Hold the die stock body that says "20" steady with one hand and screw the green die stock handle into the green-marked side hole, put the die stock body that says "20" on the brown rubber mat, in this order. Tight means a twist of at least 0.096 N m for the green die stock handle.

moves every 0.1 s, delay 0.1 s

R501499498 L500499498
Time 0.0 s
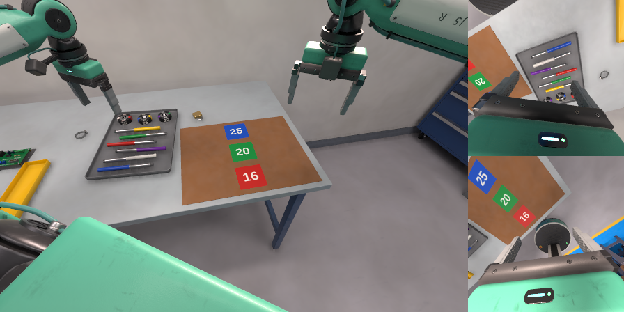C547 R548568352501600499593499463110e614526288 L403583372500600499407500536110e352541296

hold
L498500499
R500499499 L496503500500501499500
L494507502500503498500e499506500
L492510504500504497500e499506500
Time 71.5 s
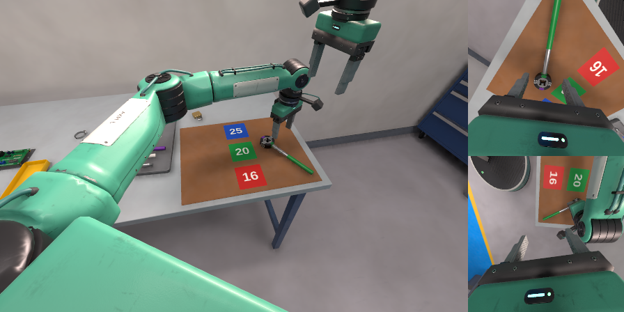C547 R553558360500600500455500589080e603503282 L542622392500600500427500432070e456565356

hold
hold
hold
hold
hold
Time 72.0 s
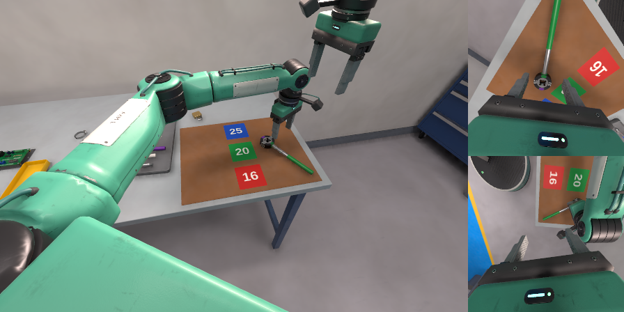C547 R553558360500600500455500589080e603503282 L542622392500600500427500432070e456565356

hold
hold
hold
hold
hold
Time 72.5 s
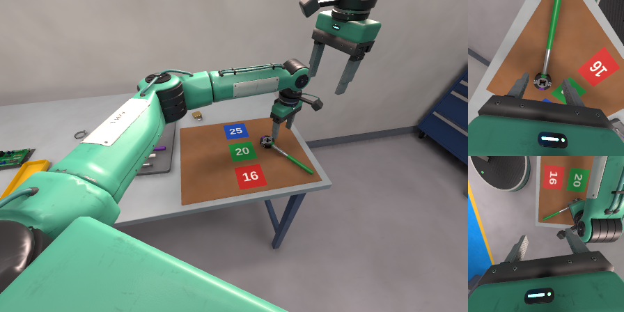C547 R553558360500600500455500589080e603503282 L542622392500600500427500432070e456565356

done
